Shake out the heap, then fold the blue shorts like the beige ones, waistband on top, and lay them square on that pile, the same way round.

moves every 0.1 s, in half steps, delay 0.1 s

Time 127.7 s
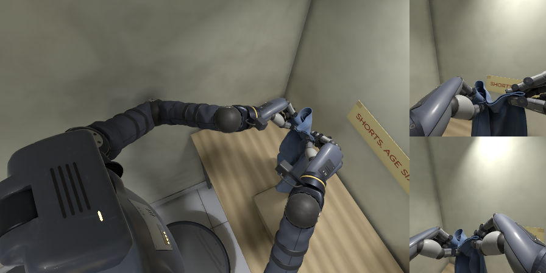C562 R559674334497558581584457534000t516540625i522554627m503548626r488547622l472549609e522717234 L553685351569568476445529422000t515462625i521449626m502453626r488453622l473451610e442698376

L499498502e506526476
Le510552447
Le513562430
Le514556423
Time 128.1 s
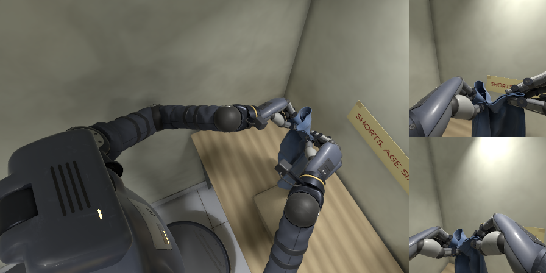C562 R559675334497558581584457534000t516540625i522554627m503548626r488547622l472549609e522717235 L553685351569568476445529422000t515462625i521449626m502453626r488453622l473451610e443704371

Le518552416
Le519546413
Le521540409
Le524532404
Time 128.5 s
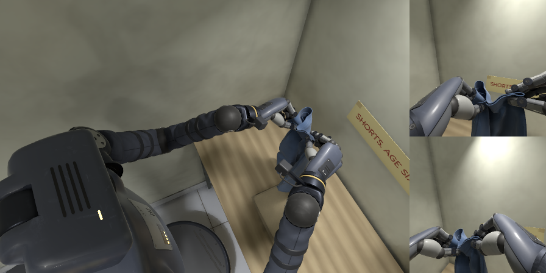C562 R559674334497558581584457534000t516540625i522554627m503548626r488547622l472549609e522717235 L553685351569568476445529422000t515462625i521449626m502453626r488453622l473451610e446715354

Le527524403
L499500497e521514427
Le510506464
hold
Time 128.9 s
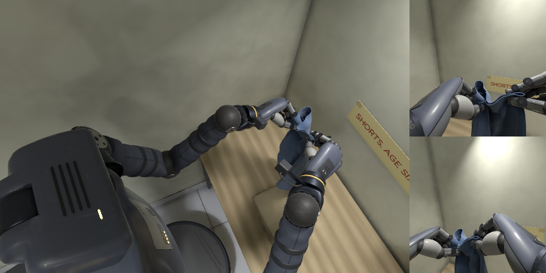C562 R559675334497558581584457534000t516540625i522554627m503548626r488547622l472549609e522717235 L553685351569568476445529422000t515461625i521449626m502453625r488453622l473451610e451720335

hold
R501498494 L499498502503500499500e498498512
R504498484 L501494498507500499500e495496522
R507498474499502502500 L502490496512502499500e496492529
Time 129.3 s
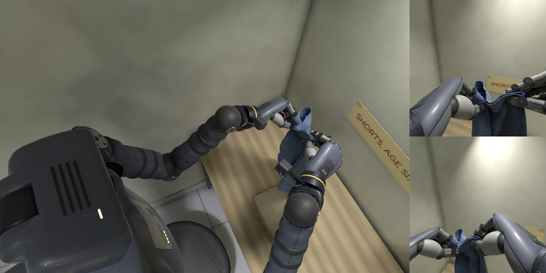C562 R559674334497558581584457534000t516540625i522554627m503548626r488547622l472549609e523717234 L553685351569568477445529422000t515461625i521449626m502453625r488453622l473451610e452720335

R511498467 L500486496516502500500e495490534
R512498461500502500500 L499484497518502501500e495488543
R512498456500504500500 L499484497521502500500e495484552
R513498455 L500484496522504501500e493480555
